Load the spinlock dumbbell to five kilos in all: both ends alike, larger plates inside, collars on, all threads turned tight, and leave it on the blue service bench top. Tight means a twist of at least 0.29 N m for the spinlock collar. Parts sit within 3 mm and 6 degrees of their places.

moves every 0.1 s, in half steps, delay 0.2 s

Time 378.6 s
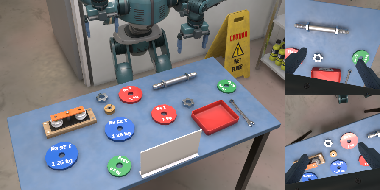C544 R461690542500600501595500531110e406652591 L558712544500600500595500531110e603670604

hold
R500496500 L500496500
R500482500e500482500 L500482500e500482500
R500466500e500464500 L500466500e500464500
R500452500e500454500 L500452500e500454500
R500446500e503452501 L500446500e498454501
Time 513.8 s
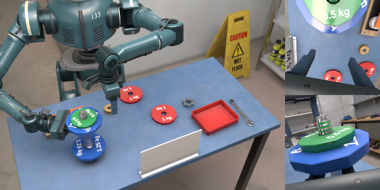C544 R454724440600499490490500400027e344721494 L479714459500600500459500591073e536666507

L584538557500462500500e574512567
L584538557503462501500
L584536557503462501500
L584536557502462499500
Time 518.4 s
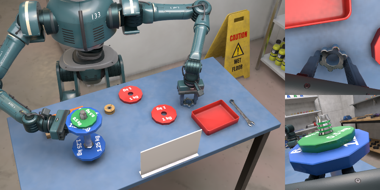C544 R454724440600499490490500400027e344721494 L557765510500600500401500490051e570684579

L495464496500498500500
L488452491500494500500
L471442480500484500500
L453440470500474500500
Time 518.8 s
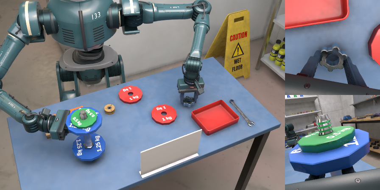C544 R455724440600500490490500400027e344721494 L556761510500600501401500489051e570684580

L436444457500466500500
Re500498500 L422452449500458500500e504486425
L416454443500454500500e497478410
L415454442500452500500
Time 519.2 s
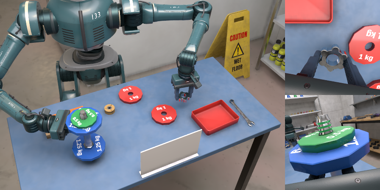C544 R455724440600500490490500400027e344721494 L545748502500600500405500468051e571682570

L413456443500452500500
L412454441500452500500
L412454441500452500500
L412456441500452500500
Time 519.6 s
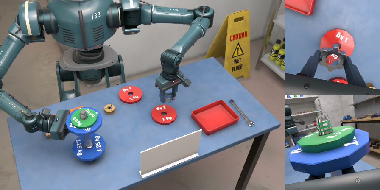C544 R455724440600500490490500400027e344721494 L526738490501600500422501437051e568678549

L412456441500452500500e455468408
L412454441500452500500e450464414
L413454443499452498500e439464415
L413454443499452498500
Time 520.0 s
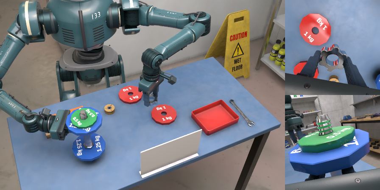C544 R455724440600500490490500400027e344721494 L507729478500600501449501414051e558671529

L412454441498450501500
L414454440498452501500
L415456442497452499500
L413456443497452499500
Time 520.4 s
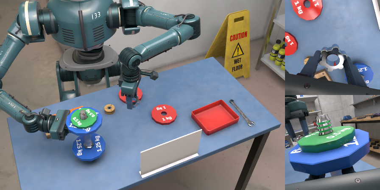C544 R455724440600500490490500400027e344721494 L488719465500600501483501401051e542665513

L412454441500452500500
L412454441500452500500
L416456443497454499500
L421460447497456499500
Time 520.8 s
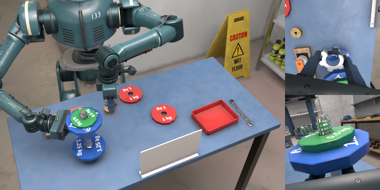C544 R455724440600500490490500400027e344721494 L470709453500600502518502402051e522659502

L435470455497464499500
L450480465497472499500
L470490478498482501500
L487498489500492500500
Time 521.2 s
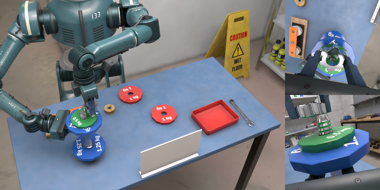C544 R455724440600499490490500400027e344721494 L454702443501600501546501411051e502657497

L497502495
hold
L500498500
hold
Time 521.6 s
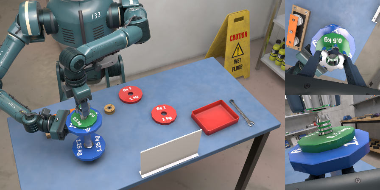C544 R455724439600499490490500400027e344721494 L451702441500600501552501414051e499657497

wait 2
L498502501
L497504499
L497508499
L497512499
L497510499
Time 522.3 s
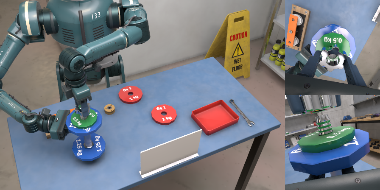C544 R455724440600499490490500400027e344721494 L450702440500600501552501414051e498658497

L500506500500506500500
L500504500501544502500
L500504500501588502500
L500504500501608502500
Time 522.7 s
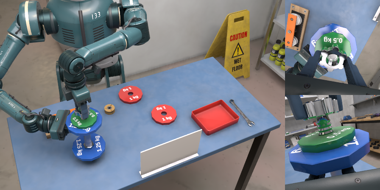C544 R455724440600499490490500400027e344721494 L450704440501600501547500412052e498659496

L500504500501612502500
L500504500501612502500
L500504500501612502500
L500504500501612502500
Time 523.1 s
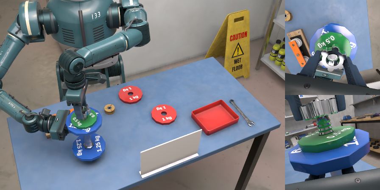C544 R455724439599499490490500401027e344721494 L450704440500600500471500404051e499660496

L502504499501612502500
L501504497500612500500
L499504498500612500500
L499504498499612503500
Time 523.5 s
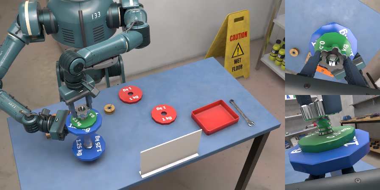C544 R454724439599499490490501401027e344721494 L450705441500600501410501456051e499662495

L499504498499612503500
L498504497500612504500
L496504498502612503500
L495502499502614503500
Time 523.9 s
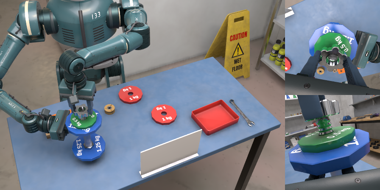C544 R454724439599499489489501401027e344721494 L450705441501600501403501526051e499663495

L496502500502614503500
L496502500502612503500
L496502500503612505500
L494504501505612504500
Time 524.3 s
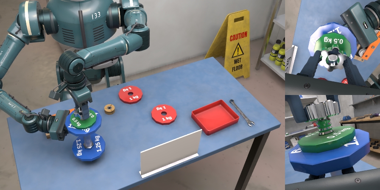C544 R454724439599499489489501401027e344721495 L451705440502600500463501593051e499664495

L495504503504612502500
L495504503504612502500
L497504502504614502500
L497504502504614502500
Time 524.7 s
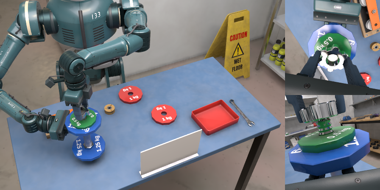C544 R454724439599499489489500401027e344721495 L450705440501600499542500591051e500665495

L497504502503612501500
L497504502503612501500
L497504502503612501500
L497504502503612501500
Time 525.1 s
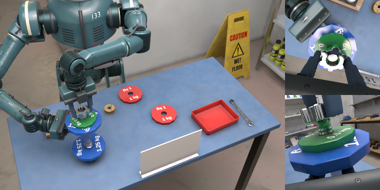C544 R454724440599499490490500401027e343721495 L450705440501600500592500540051e500666494

L498504504503606501500
L499504503504568502500
hold
L498502501503504501500
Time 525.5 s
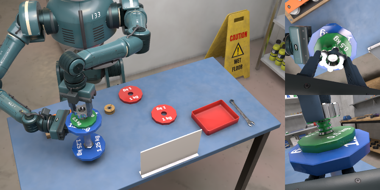C544 R454724440599500490490499401027e344721494 L450705440501600499592499462051e499666494

hold
L498504504501500502516
L499504503
hold
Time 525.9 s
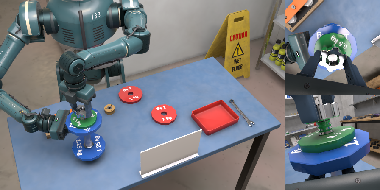C544 R454724440599499490490500401027e344721494 L450705440501600500588499452051e499667494

hold
L500500500502492499500
L500500500500454500500
L500498500500414500500
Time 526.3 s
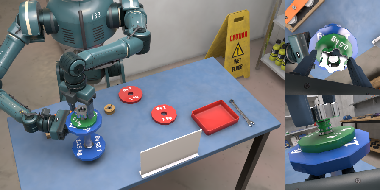C544 R454724439600500490490500400027e344721494 L450706440500600500588500452067e499667494

L500498500500394500500
L500500500500390500500
L500500500499388498500
L500500500499388498500
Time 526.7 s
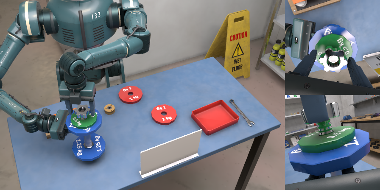C544 R454724440600500490490500400027e344721494 L450706440500600501599500513067e499666494

L500500500500388500500
L500500500498388501500
L500500500497390499500
L500500500499390498500
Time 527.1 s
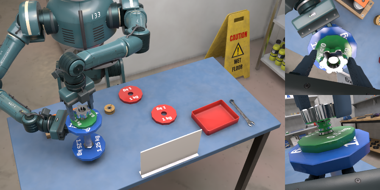C544 R454724440600500490490500400027e344721494 L450706440500600501566499575067e499666494

L500498500500388500500
L501498502500388500500
L501500502500390500500
L500500500499390498500
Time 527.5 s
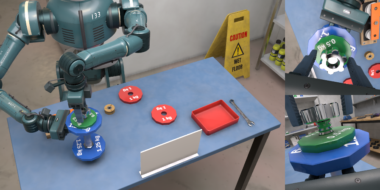C544 R454724440600500490490500400027e344721494 L450706440500600501479499598067e499665495

L500500500499388498500
L500500500500388500500
L500500500498390501500
L502500499499390498500e500488504
